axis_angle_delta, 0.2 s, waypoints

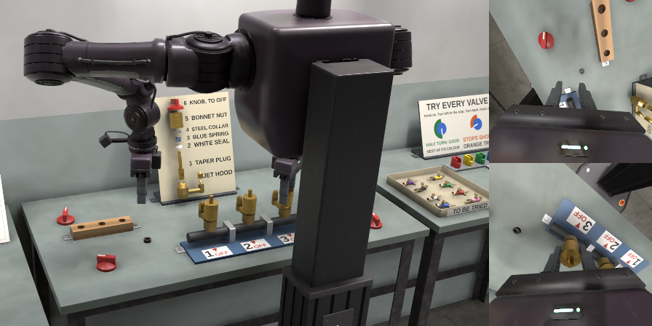R 263 -106 108, 0 0 -100, -64 76 0, 35. L 301 284 156, 0 0 -100, 93 -38 0, 32. Base. Camera -1121 741 896, 82 -42 -40, -43 -90 6

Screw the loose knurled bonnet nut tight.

right position: 0.0 0.1 0.1; rotation: 0.00 0.00 -1.00 28.0; gripper: 4.8
left position: 0.0 0.0 0.0
base: 0.0 0.0 0.0
